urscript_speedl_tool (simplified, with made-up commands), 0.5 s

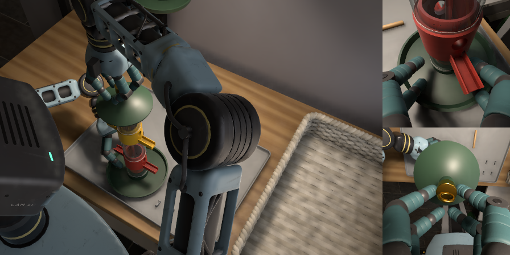R -145 609 530, 0 100 0, 88 0 -47, 22, tips 18 -19 131, 19 20 131, -19 10 128, -19 -10 128. L -159 934 578, 46 64 -61, -80 0 -60, 60, tips 19 38 131, 19 -38 131, -19 -38 131, -19 38 131. Base. Camera 970, 1 81 59, 100 -1 0

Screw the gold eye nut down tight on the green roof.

right: speedl(in_tool([0.005, 0.016, 0.000, 0.00, 0.00, -0.84]), a=5)
right: rq_move(180)
right: set_thumb([0.000, -0.014, 0.001])
right: set_index([0.000, 0.015, 0.002])
right: set_middle([0.000, 0.019, 0.003])
right: set_ring([0.000, -0.019, 0.003])
left: speedl(in_tool([0.000, 0.000, 0.000, 0.00, 0.00, 0.00]), a=5)
left: rq_move(118)
left: set_thumb([0.000, 0.000, 0.000])
left: set_index([0.000, 0.000, 0.000])
left: set_middle([0.000, 0.000, 0.000])
left: set_ring([0.000, 0.000, 0.000])
set_base([0.000, 0.000, 0.000])
